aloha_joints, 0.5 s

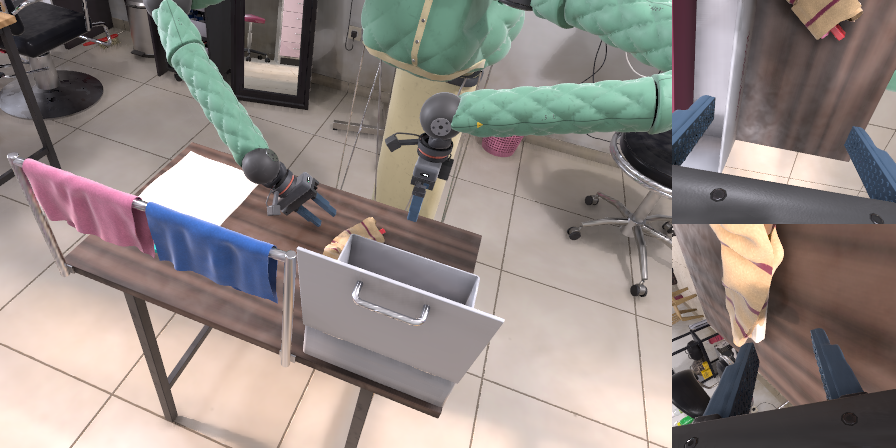R joints 73 30 -112 101 126 -37 8, 575 84 806, -39 67 -63, 33 -54 -78, 45. L joints 99 66 -120 133 77 -72 -5, 536 302 972, 0 0 -100, -96 -28 0, 110. Torso joints 780. Camera 1330 587 1653, -62 -38 -69, -60 80 10
[1.720, 1.158, -2.087, 2.329, 1.337, -1.254, -0.089, 1.00, 1.270, 0.530, -1.951, 1.764, 2.191, -0.640, 0.136, 0.41, 0.780]

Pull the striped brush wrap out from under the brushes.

[1.719, 1.158, -2.087, 2.328, 1.337, -1.254, -0.090, 1.00, 1.297, 0.547, -2.029, 1.833, 2.151, -0.359, 0.328, 0.41, 0.780]
